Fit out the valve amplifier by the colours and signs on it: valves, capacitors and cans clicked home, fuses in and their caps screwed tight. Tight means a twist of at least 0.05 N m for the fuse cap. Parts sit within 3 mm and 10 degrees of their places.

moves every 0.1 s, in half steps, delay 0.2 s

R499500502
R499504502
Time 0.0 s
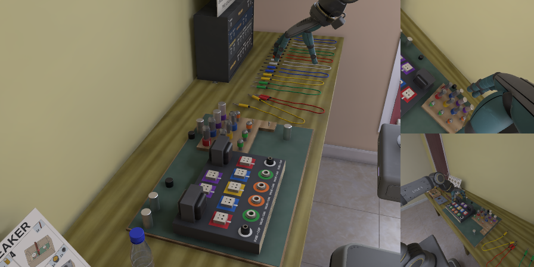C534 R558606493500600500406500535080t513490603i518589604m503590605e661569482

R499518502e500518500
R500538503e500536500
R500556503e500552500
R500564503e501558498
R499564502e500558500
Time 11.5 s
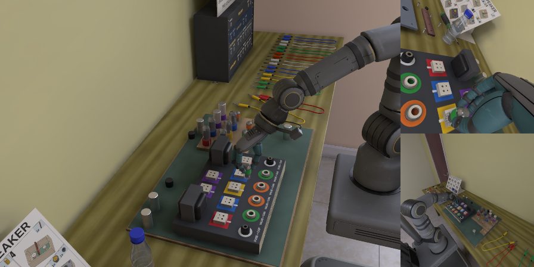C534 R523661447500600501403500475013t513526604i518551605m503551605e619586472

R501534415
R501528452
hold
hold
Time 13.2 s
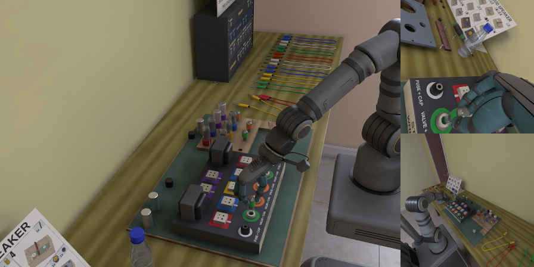C534 R523668427502600499403501475013t513526604i518551605m503551605e611587466

R500512500
hold
R500502503
hold
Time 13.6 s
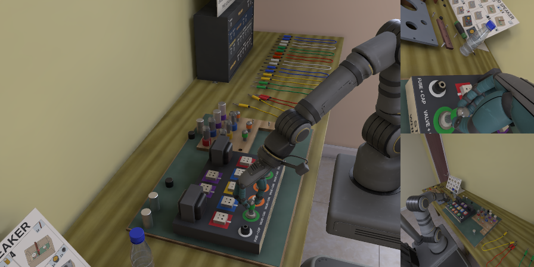C534 R523670427502600499403502475013t513526604i518551605m503551605e610587466

hold
hold
Rt501506499i499496499m500498500
R499498502t500499500i500499500m500499500
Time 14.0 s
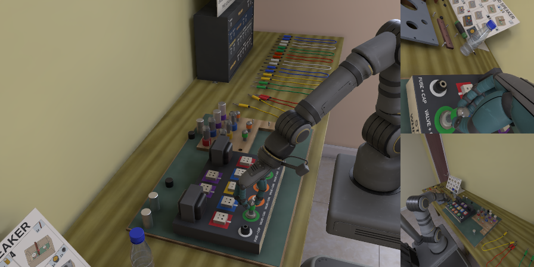C534 R523670427502600499403502475013t513526604i518551605m503551605e610587466

Ri500501500m500501500
R499496502t500499500i500502500m500502500
Rt500499500i500503500m500503500
R500492503t500498500m500503500
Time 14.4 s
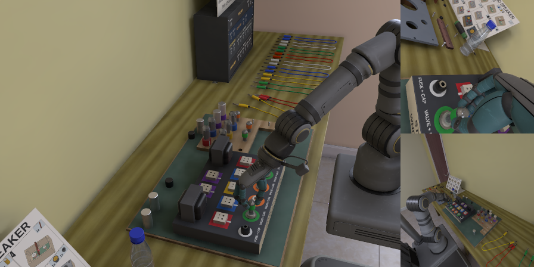C534 R523670427502600499403502475015t513524605i518552606m503551605e610587466

R502480501502500501500
R502470501502500504500t500505500i499496500m501496500
R500472500t500507500i499494500m501495500
Ri499494500m500494500
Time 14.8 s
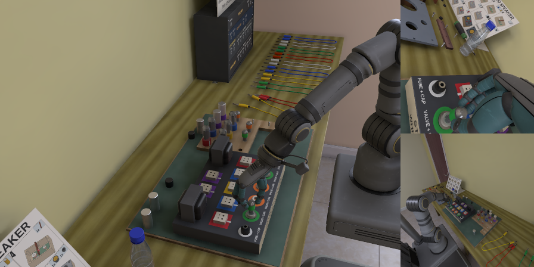C534 R523669427502600499403502475020t513522605i518555606m503554605e611587466

R499494502502500501500t500504500m500498500
Rt500505498i500496498m500498499
Rt500503500i500498500m500498500
Rt500504499i500497499m500498499
